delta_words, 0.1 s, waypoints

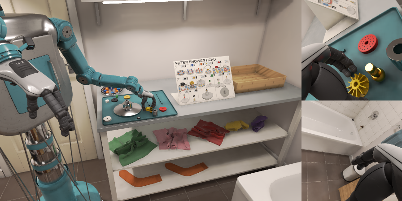R -228 236 363, 0 100 0, 88 0 -48, 96, tips 15 -12 123, 21 106 124, 4 106 125. L -32 645 1118, 0 100 0, -78 0 -63, 53, tips 15 -13 124, 24 -80 125, 7 -81 125. Base. Camera 1465, -1 47 88, 100 3 0

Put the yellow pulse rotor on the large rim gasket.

R down 1 tipaway 0 L right 0 tipaway 0 close 2t500497500i500502500m500502500 B500500500
